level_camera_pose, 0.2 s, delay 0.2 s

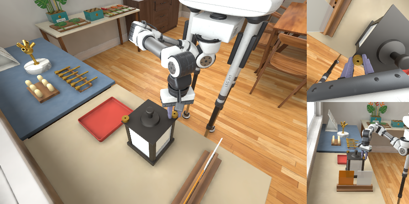R 81 456 380, 0 100 0, -99 0 -16, 27. Base. Camera 662, 0 71 70, 100 1 0
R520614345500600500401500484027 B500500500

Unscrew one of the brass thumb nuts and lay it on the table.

R520614345500600500416500447000
